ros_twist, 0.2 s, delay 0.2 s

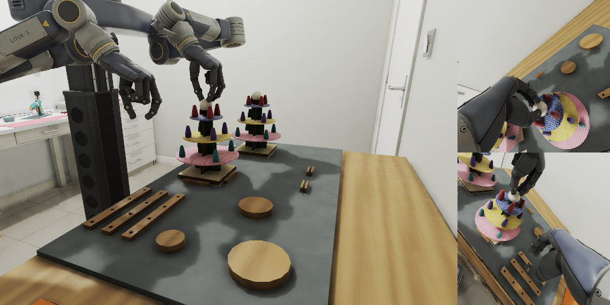R 338 -274 219, 0 0 -100, 94 35 0, 23, tips 15 27 125, 23 65 125, 6 66 125, -10 41 66, -22 39 59. L 426 -107 244, 0 -1 -100, -100 -1 0, 13, tips 15 -33 124, 23 -59 125, 6 -63 125, -10 -40 63, -21 -40 57. Base. Camera 784 -797 326, -37 88 -30, 92 39 0

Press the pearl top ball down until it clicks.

right_twist: {linear: {x: -0.003, y: 0.001, z: 0.001}, angular: {x: 0.00, y: 0.00, z: 0.00}}
right_gripper: {position: 0.024}
right_thumb: {thumb_x: 0.000, thumb_y: 0.000, thumb_z: 0.000}
right_index: {index_x: 0.000, index_y: 0.000, index_z: 0.000}
right_middle: {middle_x: 0.000, middle_y: 0.000, middle_z: 0.000}
right_ring: {ring_x: 0.000, ring_y: 0.000, ring_z: 0.000}
right_little: {little_x: 0.000, little_y: 0.000, little_z: 0.000}
left_twist: {linear: {x: -0.001, y: 0.001, z: 0.005}, angular: {x: 0.00, y: 0.00, z: 0.00}}
left_gripper: {position: 0.011}
left_thumb: {thumb_x: 0.000, thumb_y: 0.024, thumb_z: 0.007}
left_index: {index_x: 0.006, index_y: -0.023, index_z: 0.006}
left_middle: {middle_x: 0.000, middle_y: -0.008, middle_z: 0.007}
left_ring: {ring_x: 0.000, ring_y: 0.002, ring_z: 0.011}
left_little: {little_x: -0.003, little_y: 0.000, little_z: 0.007}
cmd_vel: {linear: {x: 0.000, y: 0.000}, angular: {z: 0.00}}
